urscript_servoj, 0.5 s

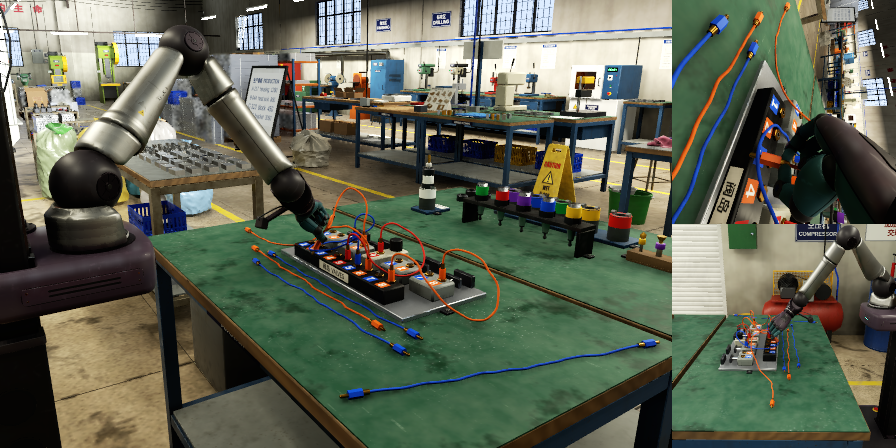R joints -30 50 -29 105 -54 -40 -2, 621 127 82, 57 -19 -80, 30 95 0, 0, tips 17 38 105, 19 54 108, 7 45 63, -10 43 56, -22 42 51. Torso joints 722. Base. Camera -91 -1014 510, 53 80 -27, 84 -55 0
servoj([-0.5227, 0.8730, -0.5061, 1.8304, -0.9374, -0.7028, -0.0332])
rq_move(255)
set_thumb([0.017, 0.038, 0.105])
set_index([0.019, 0.054, 0.108])
set_middle([0.007, 0.045, 0.063])
set_ring([-0.010, 0.043, 0.056])
set_little([-0.022, 0.042, 0.051])
set_torso([0.722])
set_base([0.000, 0.000, 0.0000])

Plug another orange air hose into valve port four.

servoj([-0.5005, 0.9212, -0.5300, 1.7728, -0.8669, -0.7356, -0.1171])
set_thumb([0.021, 0.061, 0.088])
set_index([0.025, 0.030, 0.089])
set_middle([0.007, 0.044, 0.063])
set_ring([-0.010, 0.044, 0.055])
set_little([-0.021, 0.041, 0.051])
set_base([0.000, 0.000, -0.0001])
